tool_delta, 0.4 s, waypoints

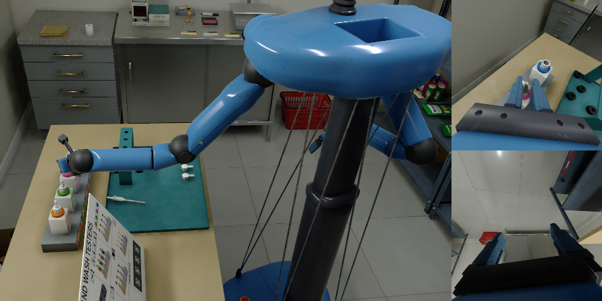R 479 1031 1510, -22 85 47, -90 0 -43, 94. L -508 987 1252, -51 56 65, 79 0 61, 20. Base. Camera 1160, 4 58 81, 100 -7 0

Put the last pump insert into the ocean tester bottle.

R500500500 L505511473499485531517 B500500500
